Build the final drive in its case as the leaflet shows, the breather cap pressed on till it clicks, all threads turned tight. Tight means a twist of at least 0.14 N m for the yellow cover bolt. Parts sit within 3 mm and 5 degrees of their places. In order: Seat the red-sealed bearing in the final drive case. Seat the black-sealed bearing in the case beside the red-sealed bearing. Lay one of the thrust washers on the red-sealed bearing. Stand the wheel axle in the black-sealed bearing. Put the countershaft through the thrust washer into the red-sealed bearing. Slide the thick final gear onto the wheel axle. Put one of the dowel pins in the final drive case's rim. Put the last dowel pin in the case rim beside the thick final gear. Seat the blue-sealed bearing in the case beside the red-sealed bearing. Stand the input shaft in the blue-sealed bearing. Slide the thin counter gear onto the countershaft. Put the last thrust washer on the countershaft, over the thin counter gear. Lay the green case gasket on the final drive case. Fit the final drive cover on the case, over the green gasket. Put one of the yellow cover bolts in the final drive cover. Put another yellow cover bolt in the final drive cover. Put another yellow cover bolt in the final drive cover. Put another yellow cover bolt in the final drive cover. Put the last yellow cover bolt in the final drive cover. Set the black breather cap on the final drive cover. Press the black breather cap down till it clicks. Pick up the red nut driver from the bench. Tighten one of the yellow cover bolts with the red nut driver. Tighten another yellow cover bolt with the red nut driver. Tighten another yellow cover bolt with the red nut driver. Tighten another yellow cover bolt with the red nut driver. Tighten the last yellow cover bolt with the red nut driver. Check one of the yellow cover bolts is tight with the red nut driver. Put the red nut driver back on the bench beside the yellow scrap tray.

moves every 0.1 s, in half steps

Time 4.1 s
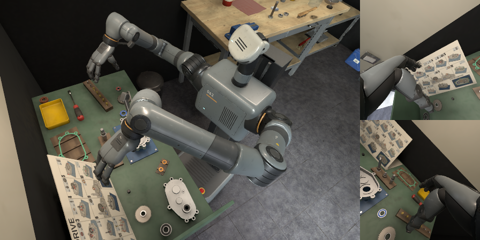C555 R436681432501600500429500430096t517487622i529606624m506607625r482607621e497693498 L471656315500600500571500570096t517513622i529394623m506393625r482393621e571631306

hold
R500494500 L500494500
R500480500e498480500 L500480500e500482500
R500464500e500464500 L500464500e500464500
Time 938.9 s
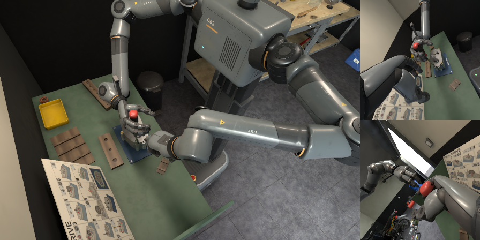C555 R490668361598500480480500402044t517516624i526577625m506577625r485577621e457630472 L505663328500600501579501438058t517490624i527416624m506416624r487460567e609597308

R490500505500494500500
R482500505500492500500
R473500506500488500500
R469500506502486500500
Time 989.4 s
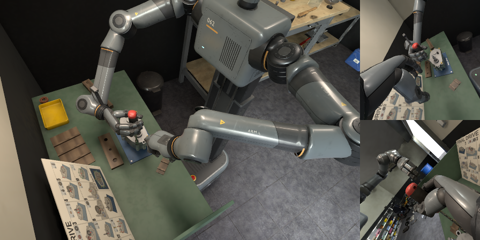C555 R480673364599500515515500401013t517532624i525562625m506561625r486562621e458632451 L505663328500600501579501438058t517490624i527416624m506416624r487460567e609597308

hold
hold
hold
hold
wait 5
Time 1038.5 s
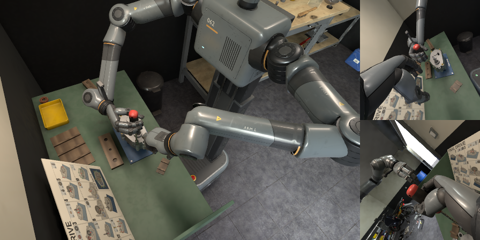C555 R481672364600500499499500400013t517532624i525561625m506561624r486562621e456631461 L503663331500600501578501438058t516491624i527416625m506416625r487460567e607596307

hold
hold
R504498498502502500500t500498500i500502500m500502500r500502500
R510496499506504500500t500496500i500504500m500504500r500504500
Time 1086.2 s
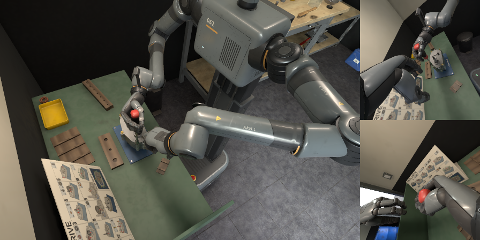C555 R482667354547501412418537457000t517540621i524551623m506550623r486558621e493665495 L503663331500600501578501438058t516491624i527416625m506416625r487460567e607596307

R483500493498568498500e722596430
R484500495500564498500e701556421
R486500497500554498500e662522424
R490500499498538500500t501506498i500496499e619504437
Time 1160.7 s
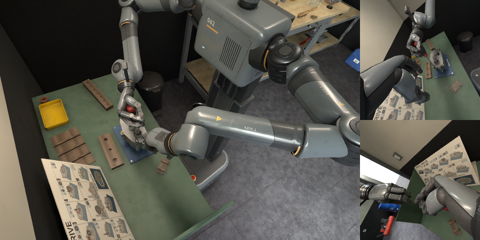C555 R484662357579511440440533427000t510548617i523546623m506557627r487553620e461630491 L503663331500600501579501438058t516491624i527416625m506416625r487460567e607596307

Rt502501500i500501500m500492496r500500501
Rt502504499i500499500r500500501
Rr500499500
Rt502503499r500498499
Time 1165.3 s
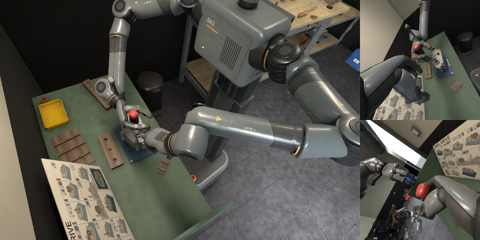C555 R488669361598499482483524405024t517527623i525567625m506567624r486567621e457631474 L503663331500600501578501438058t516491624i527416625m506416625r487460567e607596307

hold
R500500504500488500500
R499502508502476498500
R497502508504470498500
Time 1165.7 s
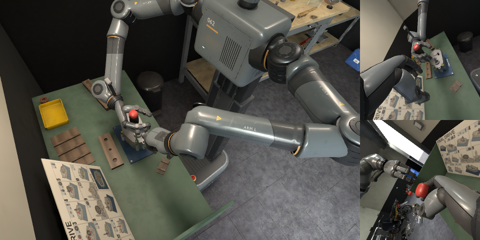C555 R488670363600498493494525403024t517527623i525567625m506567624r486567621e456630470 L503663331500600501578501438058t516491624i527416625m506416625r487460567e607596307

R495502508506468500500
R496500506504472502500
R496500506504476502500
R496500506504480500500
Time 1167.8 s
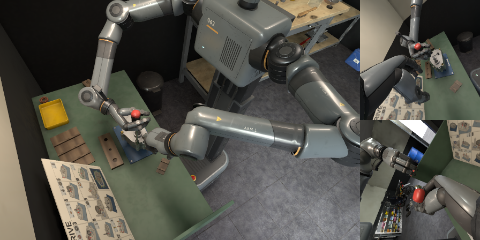C555 R487669365598499519518536409003t514534625i524556626m506551625r487556622e455625456 L503663331500600501579501438058t516491624i527416625m506416625r487460567e607596307

Rt504515496i499489497m500497499r501494499
Rt505518494i499487495m500496498
hold
hold
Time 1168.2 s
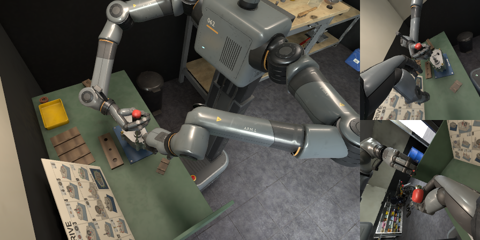C555 R487670365598498519519536409000t515539623i524550624m506551625r487554622e455626456 L503663330500600501579501438058t516491624i527416625m506416625r487460567e607596307

hold
hold
hold
hold
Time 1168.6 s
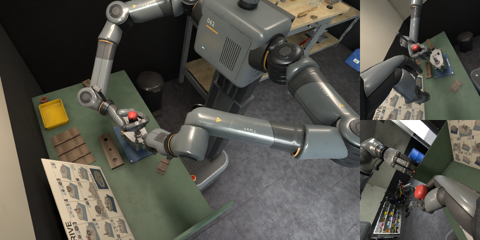C555 R486670364598500519518533407000t519547620i524556626m506544622r487553622e455626456 L503663330500600501579501438058t516491624i527416625m506416625r487460567e607596307

Rt499505499
hold
R503500510514502499500
hold
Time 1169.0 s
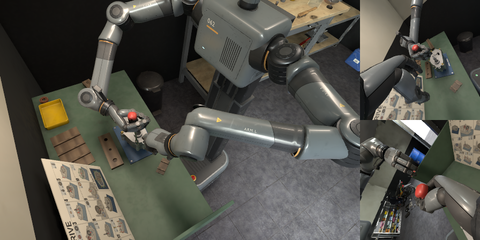C555 R487670364598500520519532407000t519548620i524556626m506544622r487556623e455626456 L503663330500600501579501438058t516491624i527416625m506416625r487460567e607596307

hold
hold
hold
hold
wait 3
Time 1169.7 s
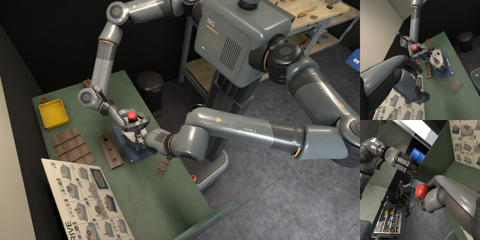C555 R487670364598500520519532407000t519548620i524556626m506544622r487556623e455626456 L503663330500600501579501438058t516491624i527416625m506416625r487460567e607596307

hold
hold
hold
R500502506516512499500m500503501r500496499
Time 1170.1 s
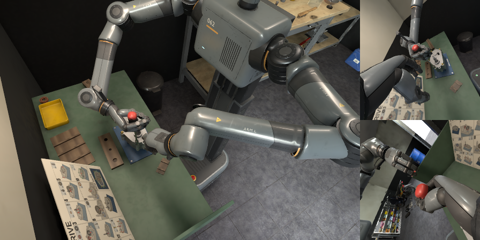C555 R487670364598500519518532407000t519548620i524557626m506544622r487556622e455626456 L503663330500600501578501438058t516491624i527416625m506416625r487460567e607596307

R498502506516522499500
R498502506516526499500
R498500506514524499500
R499500508514516497500
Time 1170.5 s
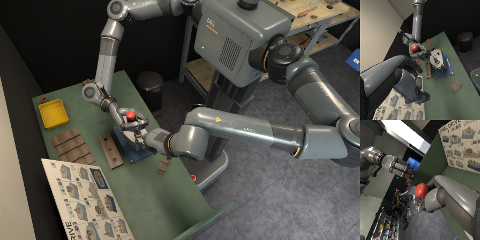C555 R486670363600500505505532406000t519548620i524556626m506545622r487557623e455627463 L503663330500600501578501438058t516491624i527416625m506416625r487460567e607596307

hold
Rr501490498
Ri499484495
hold
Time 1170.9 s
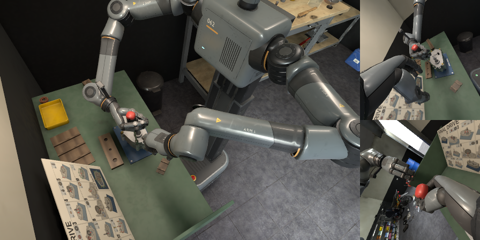C555 R486669363600499503503532405000t518547620i524556626m506544622r487556623e455627464 L503663330500600501579501438058t516491624i527416625m506416625r487460567e607596307

Ri499485495r501493498
R501502510514504499500
Ri499488495
hold
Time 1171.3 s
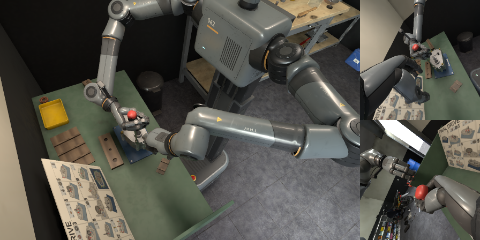C555 R487669363600498503503532405000t518545621i524554626m506542621r487554623e455627464 L503663330500600501579501438058t516491624i527416625m506416625r487460567e607596307

hold
hold
Ri499488496
R493504508t500507498i499491496r500498498
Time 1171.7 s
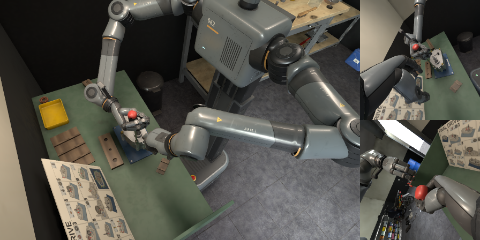C555 R487669363600496503504532405000t518545621i524554626m506542621r487554623e455628464 L503663330500600501579501438058t516491624i527416625m506416625r487460567e607596307

Ri499490496
R498504506516510505500
R498504504516520505500t500507498i499488496
R498502504514526505500t500507498i499490496
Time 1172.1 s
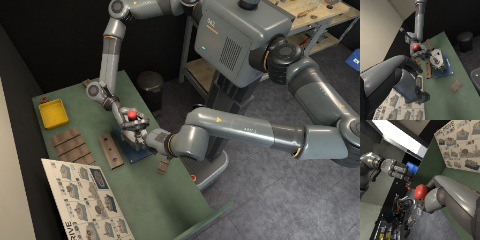C555 R487670362600497494496533406000t518546621i524554626m506542621r487557622e455628467 L503663330500600501578501438058t516491624i527416625m506416625r487460567e607596307

R496502506514526503500t500507498i499489496
R498502506512518501500i499486495r501491499
R499502508r501492499
Ri499487496
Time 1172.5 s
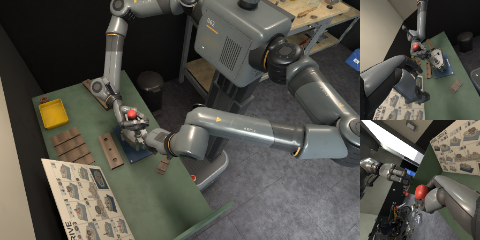C555 R486669362599497486487533406000t518545621i524554626m506542621r487554622e456628472 L503663330500600501579501438058t516491624i527416625m506416625r487460567e607596307

hold
Ri499487496r501494498
Ri499487495r500498499
hold
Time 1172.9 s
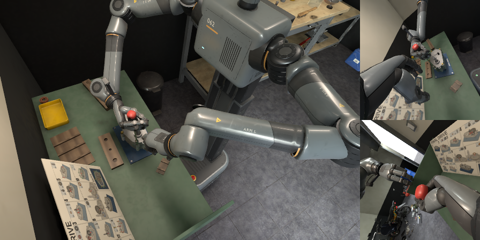C555 R486669361599498486487532406000t518546621i524555626m506542621r487554622e456628472 L503663330500600501579501438058t516491624i527416625m506416625r487460567e607596307

Rr500498499
hold
hold
hold
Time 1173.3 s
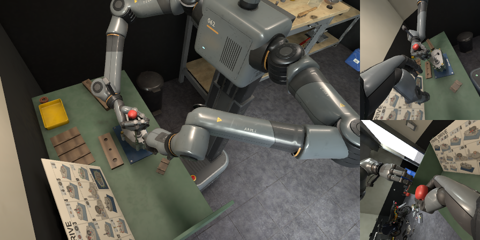C555 R487669361599497486488533406000t518545621i524554626m506542621r487556622e456628472 L503663330500600501579501438058t516491624i527416625m506416625r487460567e607596307

Ri499487496r501492499
Rt500507498i499488496r501494499
hold
R499504508516508501500
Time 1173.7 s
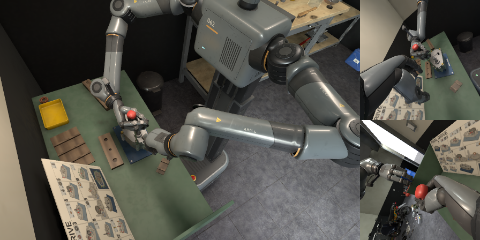C555 R486669361599497486487532406000t518547621i524556626m506543621r487555623e456628472 L503663330500600501579501438058t516491624i527416625m506416625r487460567e607596307

R500504506516518499500i499485495r501492498
R500502506516524497500i499486495r500495498
R500502506516526497500
R500504506514522497500r501493498
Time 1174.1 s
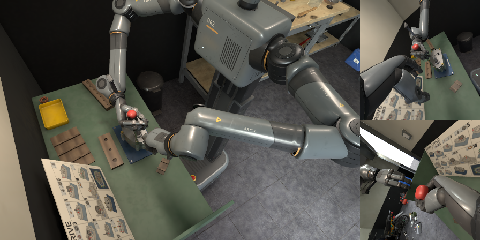C555 R486669360596497471473533409000t518545621i524554626m506542621r487554622e457629477 L503663330500600501578501438058t516491624i527416625m506416625r487460567e607596307

Rr500496499
hold
Rr500496499
hold
hold
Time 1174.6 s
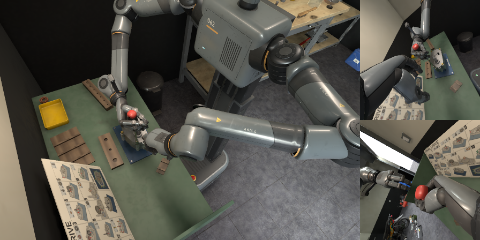C555 R486669360595497469472533410000t518545621i524554626m506542621r487554623e458630479 L503663330500600501579501438058t516491624i527416625m506416625r487460567e607596307

hold
R497504510r501493498
hold
Rr500496498
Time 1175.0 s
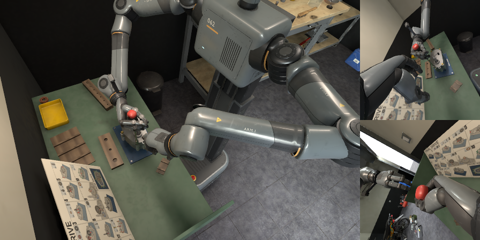C555 R486669360595497469472533410000t518545621i524554626m506542621r487553623e458630479 L503663330500600501579501438058t516491624i527416625m506416625r487460567e607596307

hold
hold
hold
R500506506516514497500
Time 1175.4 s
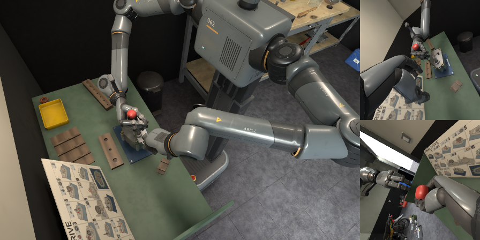C555 R486669360595497469472533410000t518545621i524554626m506542621r487554622e458630479 L503663330500600501579501438058t516491624i527416625m506416625r487460567e607596307

R500506504516524497500e500482526
R498504506516526497500
R497504508516524497500
R499504508514518497500r501493499
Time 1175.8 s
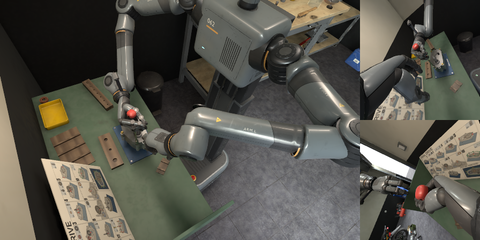C555 R485669359589497455458534416000t518545621i524554626m506542621r487554622e460632484 L503663330500600501578501438058t516491624i527416625m506416625r487460567e607596307

hold
Ri499490496r500498499
Ri499489496r500495498
R503506510519502493500
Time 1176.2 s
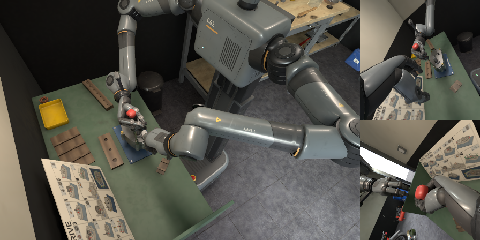C555 R485669358588497452456532416000t518545621i524554626m506542621r487554622e461634486 L503663330500600501578501438058t516491624i527416625m506416625r487460567e607596307

hold
Ri499488496r501494499
Ri499489496r500498499
Rr500496499
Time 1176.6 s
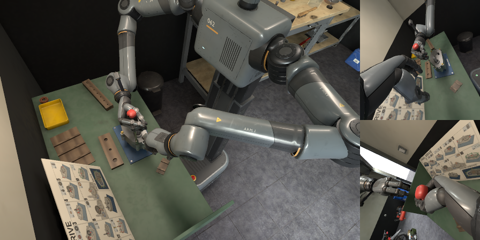C555 R485669358588496453456532416000t518546621i524555626m506542621r487554623e461634485 L503663330500600501579501438058t516491624i527416625m506416625r487460567e607596307

Rr500498498
Ri499486495r501493498
hold
R499504508i499488496r500495499
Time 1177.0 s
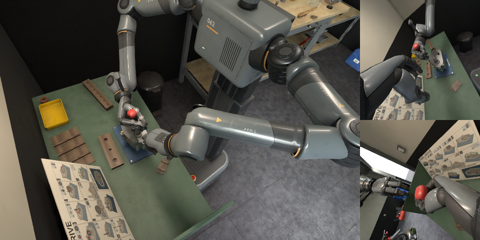C555 R485669358588496453456533416000t518545621i524553626m506542621r487553622e461634485 L503663330500600501579501438058t516491624i527416625m506416625r487460567e607596307

Ri499490496r500498499
hold
hold
Ri499487496r501493499
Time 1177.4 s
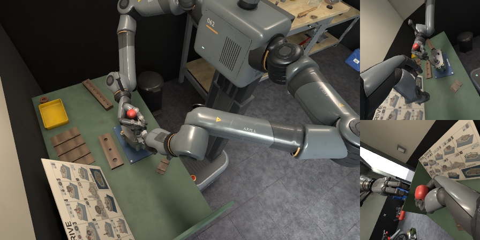C555 R485669358588496453456533416000t518545621i524555626m506542621r487555622e461633485 L503663330500600501579501438058t516491624i527416625m506416625r487460567e607596307

Rr501494499
Ri499486495r501492499
hold
hold
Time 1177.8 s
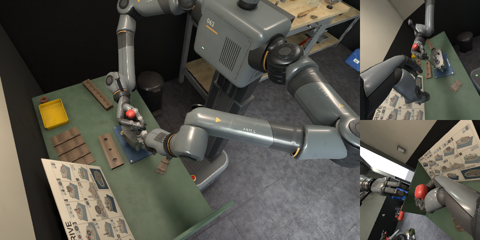C555 R484670358588498453456532416000t518546621i524555626m506543621r487555624e460633485 L503663330500600501578501438058t516491624i527416625m506416625r487460567e607596307

hold
Ri499487495
Ri499489495r501493497
Ri499486495r501492496
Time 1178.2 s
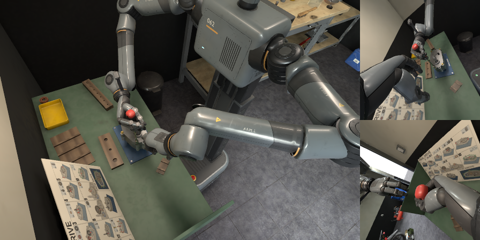C555 R484670358588500452455533417000t518547621i524555626m506543621r487556624e460632485 L503663330500600501578501438058t516491624i527416625m506416625r487460567e607596307

Ri499486495r500494497
Ri499486495r500494497
R512502507513504489500r500495498
R512500503511514489500r500496498
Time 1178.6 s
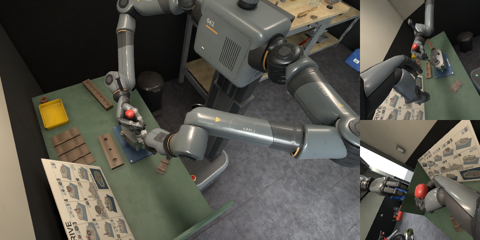C555 R484670358588500452455532417000t518547621i524556626m506544622r487556622e460633486 L503663330500600501578501438058t516491624i527416625m506416625r487460567e607596307

R512500499509528489500
R512500499509536491500r500496499
R508500499509540491500r500497499
R506498496507540488500i499486495
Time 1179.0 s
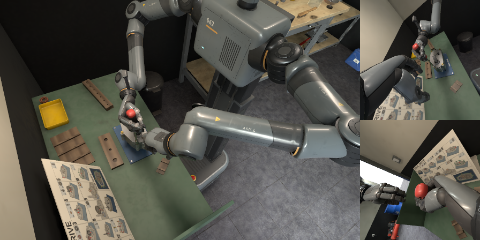C555 R483670357575500434437532429000t519547621i524556626m506544622r487557622e470645493 L503663331500600501578501438058t516491624i527416625m506416625r487460567e607596307

R504498496507540486500
R502498496505540486500r500497499
R502498498503540488500i499485495
R502498500505542488500
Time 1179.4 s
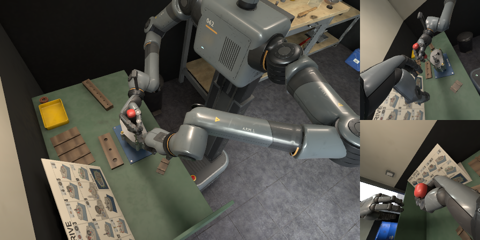C555 R481671355554499416421532448000t519548620i524557627m506545622r486558621e491664496 L502663330500600501578501438058t516491624i527416625m506416625r487460567e607596307

R500496500505542488500i499486495r500497499
R502496500505530488500
hold
R506496502503506488500r500497499
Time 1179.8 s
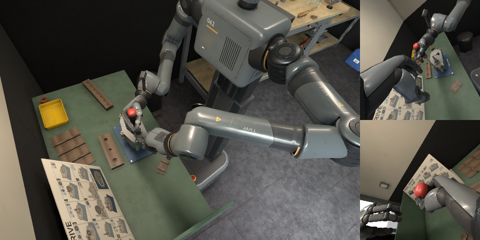C555 R480671354537500407412532465000t519549620i524557627m506545622r486558621e509673492 L503663330500600501578501438058t516491624i527416625m506416625r487460567e607596307

Ri499486495
Rr500498499
R508494501
Ri499485495r500498499
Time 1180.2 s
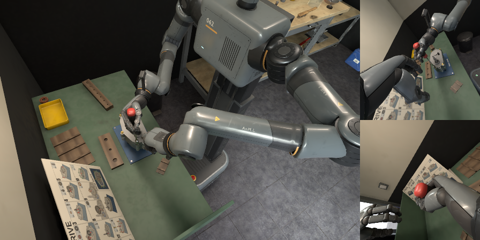C555 R479671355537500407412534465000t518549620i524557626m506546622r486560621e509673492 L502663331500600501578501438058t516491624i527416625m506416625r487460567e607596307

Ri499486495r500498499
hold
Rr500499500
Rr500499500
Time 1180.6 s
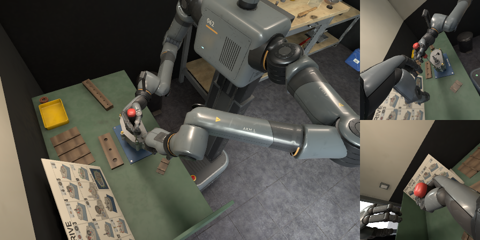C555 R480671354537499407412533465000t519550620i524558626m506547622r486560621e510673492 L503663330500600501579501438058t516491624i527416625m506416625r487460567e607596307

hold
hold
R506496498505516490500e537514485
R504496496505530490500
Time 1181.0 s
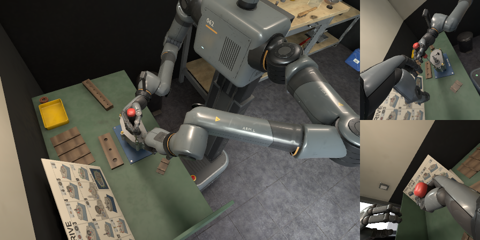C555 R479671354533499406411533468000t519550620i524558626m506546622r486561621e513675491 L502663330500600501579500438058t516491624i527416625m506416625r487460567e607596307

R504496496503536488500
R504496498503536488500
R502496500503530488500r500498499
R502496500503522488500
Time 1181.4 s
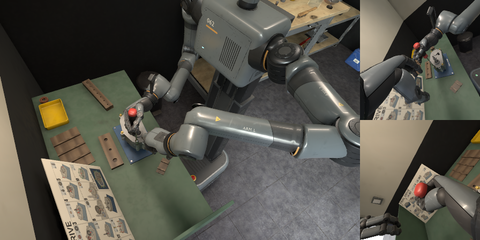C555 R478671353511499401406533489000t519549620i524558626m506546622r486562621e537678481 L503663330500600501578501438058t516491624i527416625m506416625r487460567e607596307

hold
R504496500501508488500r500499500
hold
hold
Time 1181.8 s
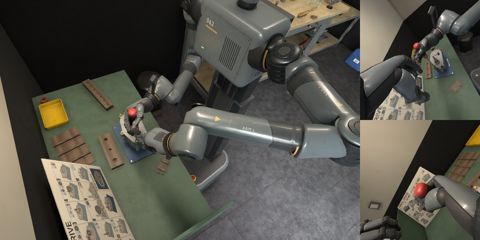C555 R477671353506499400406533494000t519550620i524558626m506547622r486563621e542678477 L502663331500600501578500438058t516491624i527416625m506416625r487460567e607596307

R508496501
hold
hold
hold
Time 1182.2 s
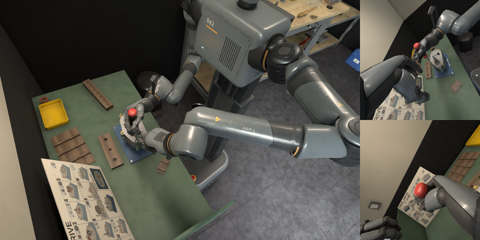C555 R477671353506499400406533494000t519550620i524558626m506547622r486563621e542678477 L503663330500600501578501438058t516491624i527416625m506416625r487460567e607596307

hold
hold
hold
hold
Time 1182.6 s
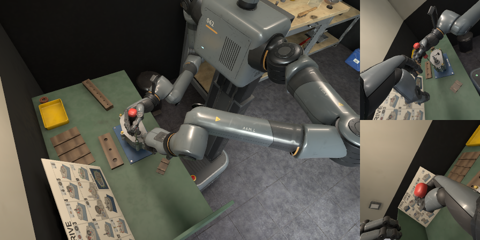C555 R477670353506499400406533494000t518550620i524558626m506547622r486563621e543678477 L503663330500600501579501438058t516491624i527416625m506416625r487460567e607596307

hold
hold
R508498503503502488500
hold
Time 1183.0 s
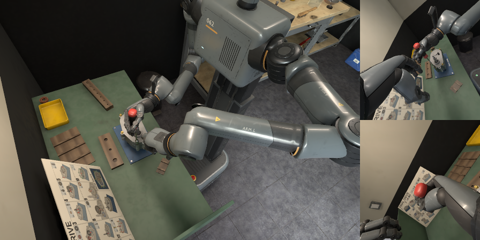C555 R477670353506498400406533493000t518550620i524556626m506547622r486563621e543678477 L503663330500600501579501438058t516491624i527416625m506416625r487460567e607596307

hold
hold
hold
hold
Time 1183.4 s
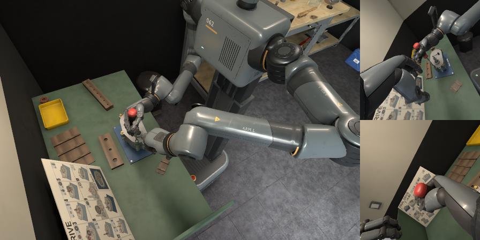C555 R477671353507498400406533493000t519550620i524558626m506547622r486563621e542678478 L502663330500600501579501438058t516491624i527416625m506416625r487460567e607596307

hold
R506496502
hold
hold
